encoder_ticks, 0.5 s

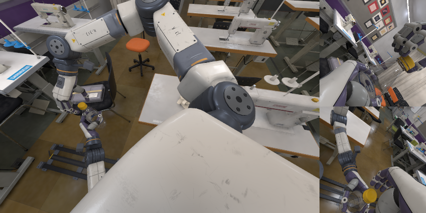R joints 106 29 -115 87 -39 56 111, 528 -43 322, 0 0 -100, -27 96 0, 51, tips 14 14 124, 21 80 125, 4 80 126, -13 79 122, -27 81 110. L joints 1 3 -30 95 -34 3 130, 537 -65 220, 36 -93 11, -93 -37 -3, 34, tips 15 -24 123, 23 -76 125, 4 -70 121, -13 -71 119, -28 -103 103. Torso joints 777. Base. Head -51 57. Camera 94 -55 715, 34 -42 -84, -78 -62 0
3260,2376,740,3034,1609,2686,3314,51,14,14,124,21,80,125,4,80,126,-13,79,122,-27,81,110,2056,2084,1711,3129,1660,2078,3523,34,15,-24,123,23,-76,125,4,-70,121,-13,-71,119,-28,-103,103,777,0,0,2048,1462,2699

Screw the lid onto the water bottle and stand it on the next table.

3298,2511,744,3096,1632,2667,3347,51,14,14,124,21,80,125,4,80,126,-13,80,122,-27,81,109,2056,2083,1710,3129,1659,2077,3521,18,18,-44,119,21,-62,123,4,-67,121,-12,-69,119,-28,-104,102,777,0,0,2048,1463,2699
